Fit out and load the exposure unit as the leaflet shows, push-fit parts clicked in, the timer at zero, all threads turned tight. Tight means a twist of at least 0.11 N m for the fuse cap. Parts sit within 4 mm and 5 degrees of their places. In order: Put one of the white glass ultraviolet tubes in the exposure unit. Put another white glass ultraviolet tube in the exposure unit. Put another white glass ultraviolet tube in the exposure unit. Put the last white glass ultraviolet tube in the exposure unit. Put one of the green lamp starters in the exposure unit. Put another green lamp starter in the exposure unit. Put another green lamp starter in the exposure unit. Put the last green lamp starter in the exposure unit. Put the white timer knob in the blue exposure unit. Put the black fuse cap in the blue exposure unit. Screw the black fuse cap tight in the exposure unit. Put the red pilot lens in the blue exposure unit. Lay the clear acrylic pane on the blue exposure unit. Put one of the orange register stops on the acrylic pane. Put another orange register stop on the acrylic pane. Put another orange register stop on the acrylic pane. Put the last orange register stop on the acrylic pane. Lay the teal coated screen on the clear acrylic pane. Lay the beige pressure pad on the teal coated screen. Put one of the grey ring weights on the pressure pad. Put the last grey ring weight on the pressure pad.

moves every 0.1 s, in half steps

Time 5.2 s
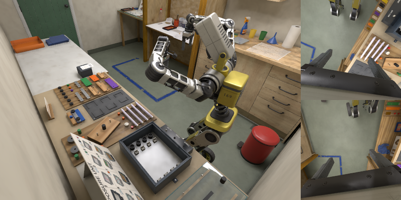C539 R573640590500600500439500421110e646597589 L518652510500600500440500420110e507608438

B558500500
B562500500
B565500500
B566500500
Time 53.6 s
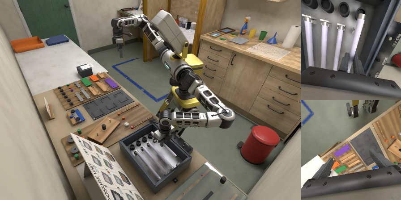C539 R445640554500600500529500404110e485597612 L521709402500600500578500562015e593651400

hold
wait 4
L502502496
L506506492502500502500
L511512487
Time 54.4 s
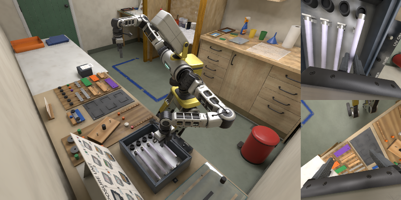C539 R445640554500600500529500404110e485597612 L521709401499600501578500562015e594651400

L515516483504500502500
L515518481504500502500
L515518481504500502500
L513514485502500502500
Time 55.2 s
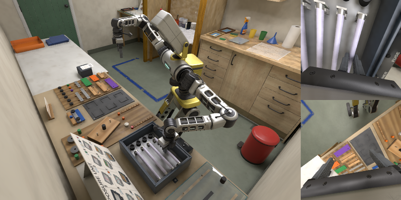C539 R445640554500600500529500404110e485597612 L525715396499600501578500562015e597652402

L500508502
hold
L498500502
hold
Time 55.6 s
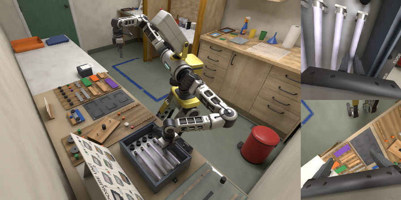C539 R445640554500600500529500404110e485597612 L525716396500600500578500562015e597652402

hold
L500506500
L500514500
L500516500
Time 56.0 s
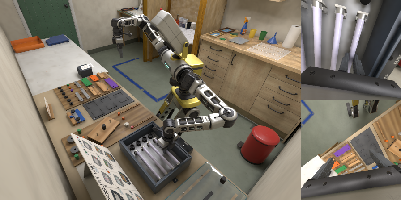C539 R445640554500600500529500404110e485597612 L525717396500600500578500562015e596652402

L500520500
hold
hold
hold
hold
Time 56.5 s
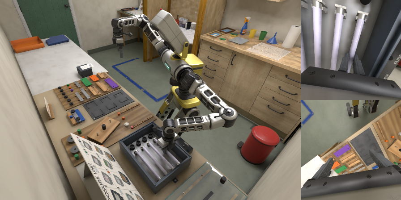C539 R445640554500600500529500404110e485597612 L525717396500600500578500562015e596652402

L500508500
L500496500
L500494500
hold
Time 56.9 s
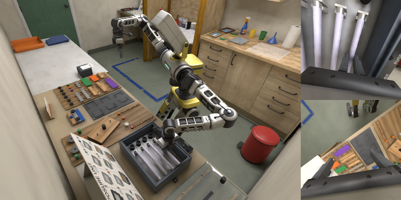C539 R445640554500600500529500404110e485597612 L525717396500600500578500562015e597652402

hold
hold
hold
R500502502500544500500e496510502 L498494502500500500518
R500502502500590500500 L498492502
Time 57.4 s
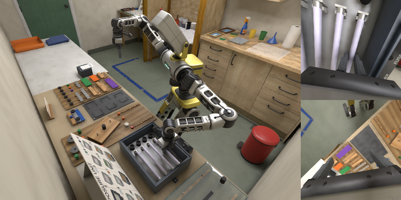C539 R445640554500600500506500400110e485598613 L525717396500600500578500562032e597652402

R500500502500606500500e500502500 L500480502
R500498498500604500500 L502470502
R500500500500604500500e498502502 L498454506
R500500500500606500500 L491444511
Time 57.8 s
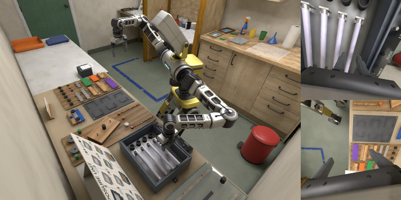C539 R445640554500600500433500426110e485598612 L525708397500600500578500562033e597652402

R500502500500606500500e498504502 L486440525
R500500500500606500500 L480442537
R500500500500606500500e500502502 L471438550
R500500500500606500500 L464432560
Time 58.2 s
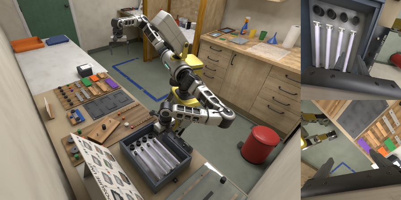C539 R445640554500600500400500497110e485598612 L519694406500600500578500562033e592650400

R500502500500606500500e500502502 L462432566
R500500500500604502500 L462436570
R500500500500604500500e498502502 L459440574
R500500500500606500500 L457444576
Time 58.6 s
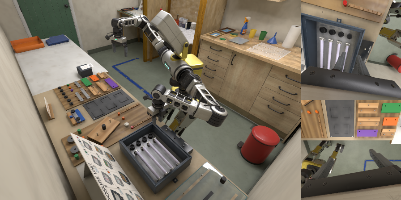C539 R445640554500600500428500570110e485598612 L511680422500600500578500562033e578641395

R498502502500606500500e498504500 L455452579
R500500500500606500500 L453462581
R500500500500606500500e498502500 L453476583e411440509
R500498500500598500500 L455490579
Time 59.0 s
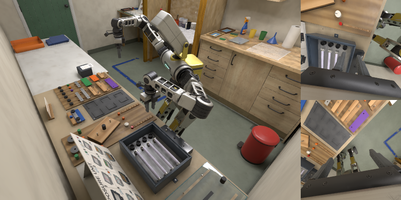C539 R445640554500600500491500600110e485598612 L502673438500600500578500562033e558629394

R500500500500560500500 L469504554
R500500500500522500500 L484514527
L494512508
L498506502
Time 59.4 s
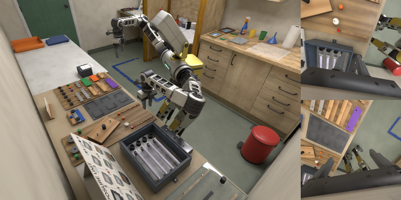C539 R445640554500600500519500598110e486597612 L497675445500600500578500562033e550625396

R500500500
hold
hold
B500500501
B500500506
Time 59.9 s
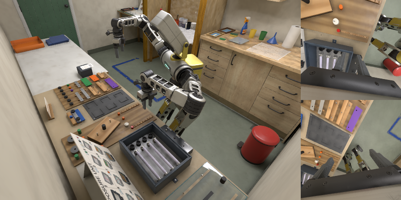C539 R445640554500600500518500598110e486597612 L497675445500600500578500562033e550625396

B500500514
B500500522
R500500498 B500500528
B500500535
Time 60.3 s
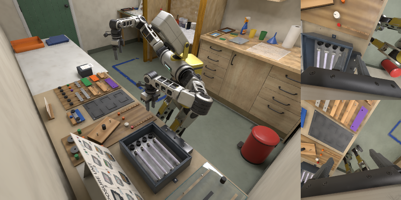C539 R443640547500600500512500599110e480597607 L502675442500600500574500567033e558625396

B500500542
L502500498 B500500548
B500500553
R500500498500498500500 B500500559
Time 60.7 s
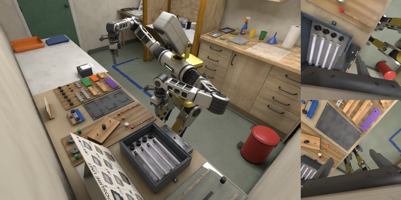C539 R441640527500600500495500600110e469597595 L517675434500600500562500578033e576625397

B501500564
B501500568
B500500572
B500500576
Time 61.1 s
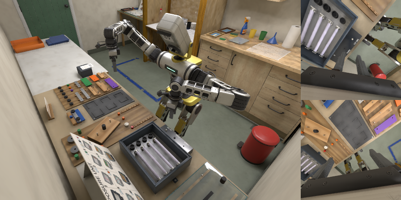C539 R443640502500600500473500596110e456597575 L537675427500600500544500590033e602625404

B500500578
B500500580
B500500582
B500500583
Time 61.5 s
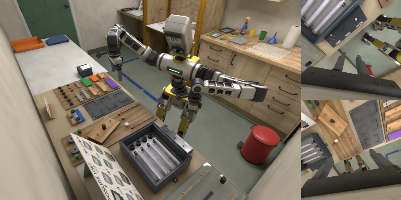C539 R452640475500600500450500587110e447597549 L562675425499600500520500598033e630625418

B501500583
B501500582
B500500581
B500500579
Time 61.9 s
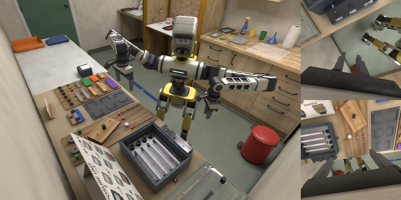C539 R468640450500600500430500572110e444597520 L586675429499600500495500600033e654625440

B500500577
L500500500 B500500574
B500500571
B500500567
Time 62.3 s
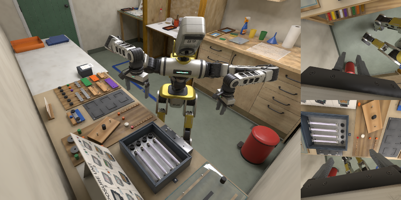C539 R487640431500600500416500554110e448597494 L607675438499600500473500596033e671625464

B500500562
B501500556
B501500551
B500500545
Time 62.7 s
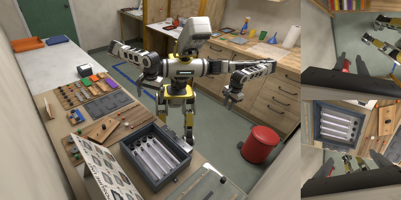C539 R503640420500600500408500539110e455597475 L620675447500600500457500590033e680625485

B500500539
L498500500 B500500532
R498500500 L498500498 B500500525
B500500518
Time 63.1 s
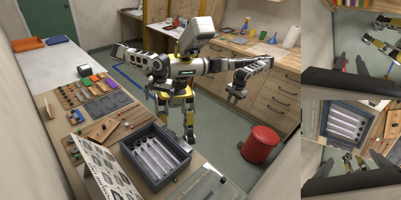C539 R513640416500600500405500531110e460597465 L627675453500600500449500586033e683625497

R498500502 B500500511
R498500500
hold
hold
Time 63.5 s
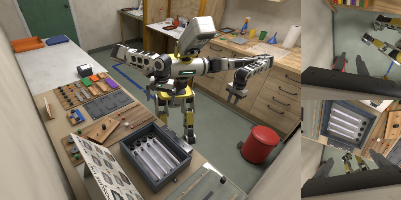C539 R514640416500600500405500530110e461597463 L628675454500600500448500586033e683625500

hold
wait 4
R488506499498500502500
R472514498494498502500e474522506
R456524497490498501500e455540509
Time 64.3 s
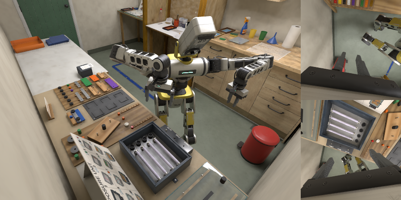C539 R511641415499600498404500529110e458599464 L628675454500600500448500586033e683625500

R442534494486498503460
R432542494484498505460e443556523
R426546493482498505460e440570526
R418550493480498505461
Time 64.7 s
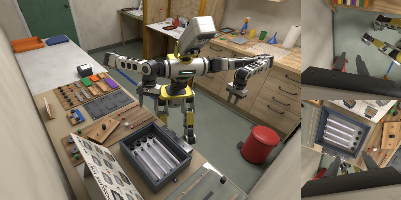C539 R497650414497599486404501528065e446612469 L628675454500600500448500586033e683625500

R412554493480498507500
R410556492480498507500
R410556492478496507500
R410556492478496507500
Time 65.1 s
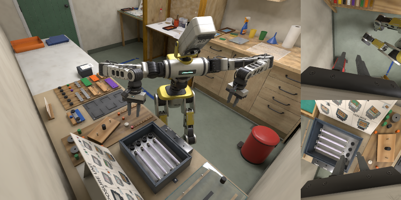C539 R479661413494596472403501526035e434632480 L628675454500600500448500585033e683625500

R410554492480498507500
R410554492480498507500e486590567
R410554492480498507500e496584570
R408552492480498507500
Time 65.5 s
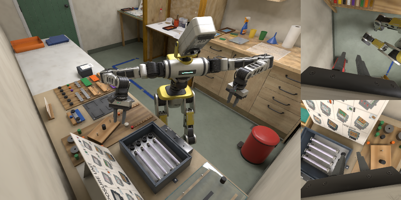C539 R457674411490589455403500523035e431653494 L628675454500600500448500585033e683625500

R411550488478496505500
R409552488480498505500
R409550488482498505500e515548551
R407546486482498505500e516542537
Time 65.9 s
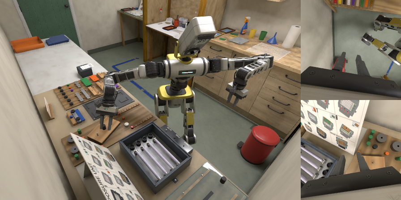C539 R439684409488582443402501521035e434666507 L628675454500600500448500585033e683625500

R407544482484498505500e513530523
R407538474488498503500e504510500
R410534464492500502500e495492480
R422536457e492486465
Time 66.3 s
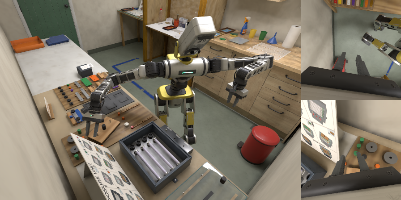C539 R416695403487575435402500520035e435669509 L628675454500600500448500585033e683625500

R443540456e489474457
R464534462e488466465
R484526473e491470477
R495514486e495480488
